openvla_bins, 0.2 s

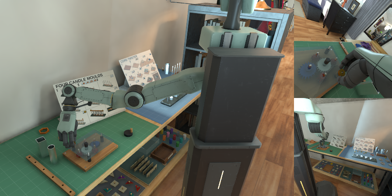R -388 229 1124, -3 88 48, -3 48 -88, 27, tips 19 33 149, 30 79 150, 8 79 149, -13 49 80. Base. Camera 821, 3 -88 -47

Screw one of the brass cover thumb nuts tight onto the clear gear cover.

128 128 128 128 129 129 44 128 132 128 128 125 128 128 125 128 128 128 128 128 128 128
